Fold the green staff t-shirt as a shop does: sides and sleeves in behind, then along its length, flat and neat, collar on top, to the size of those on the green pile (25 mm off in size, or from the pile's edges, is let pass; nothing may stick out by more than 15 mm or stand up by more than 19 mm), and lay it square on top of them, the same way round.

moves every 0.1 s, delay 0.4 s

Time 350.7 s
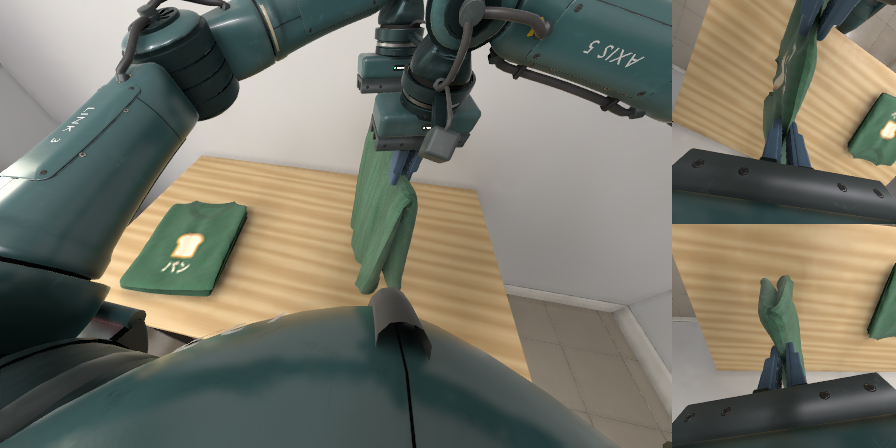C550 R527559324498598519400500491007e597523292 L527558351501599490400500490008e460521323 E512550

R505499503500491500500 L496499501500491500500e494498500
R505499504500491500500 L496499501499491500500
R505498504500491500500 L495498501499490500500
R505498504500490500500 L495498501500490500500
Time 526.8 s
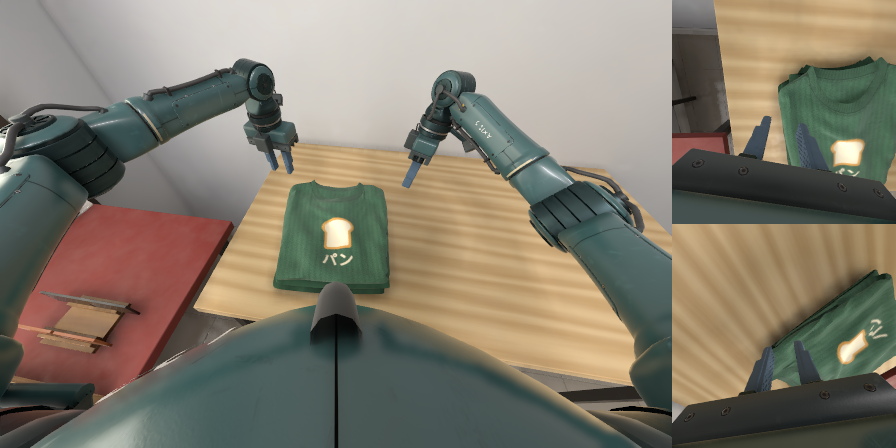C550 R549596367482598491458484410029e589561306 L468592375506599509594497465036e418541310 E500550

R508499493503491497500 L483499501498488501500
R508499493502491497500 L484499501498489501500
R507499494502491497500 L485499501498490501500
R506499495502492497500e508496496 L486500500498491500500
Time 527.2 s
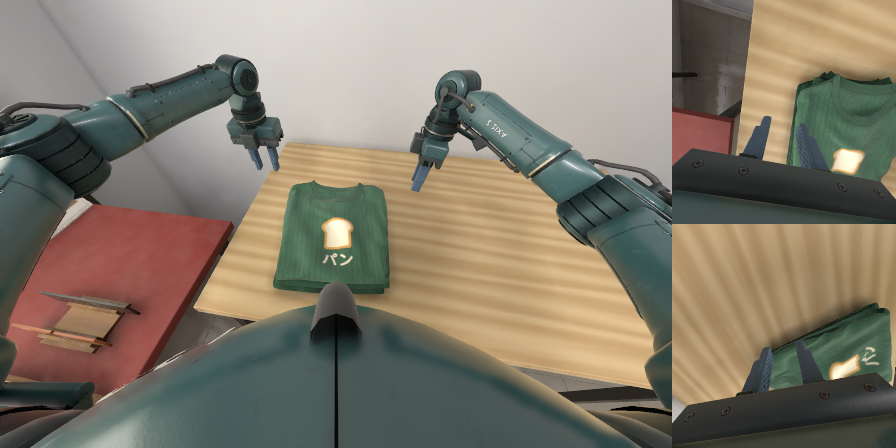C550 R553595363490599493475491404033e595557304 L458591376504600506599497486036e415540309 E500550

R505500495502493497500e508495496 L488500500498492500500e497496499
R506500495502494498503 L489500501499493501500
R505500496502495498500 L490499501499494501500
R504500497501496498500 L491500500499494500500
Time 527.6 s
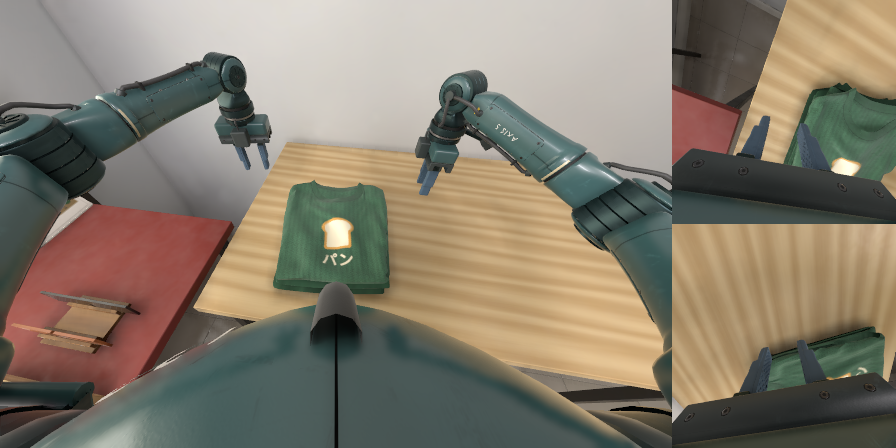C549 R556595361495600496487495401037e599557301 L452591376502600504600498501039e414540308 E500550

R502500498
R500500499500499500500
hold
hold
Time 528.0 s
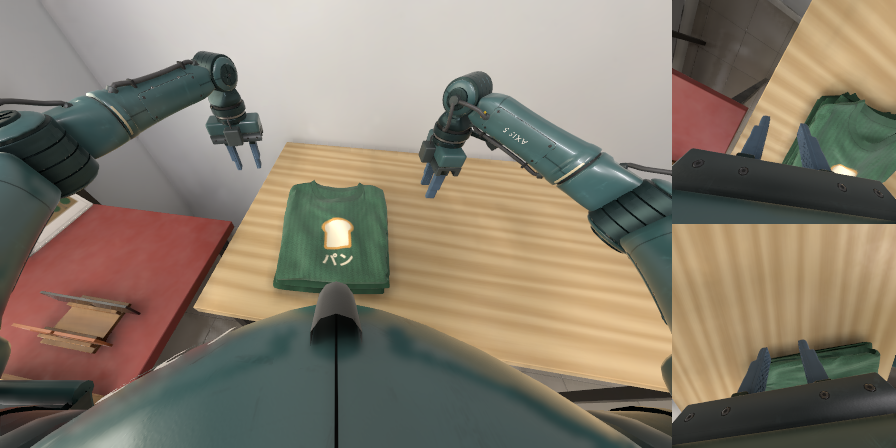C549 R559594358500600499498499400040e602555300 L446591377501600501599499515039e413539308 E500550

hold
hold
hold
hold
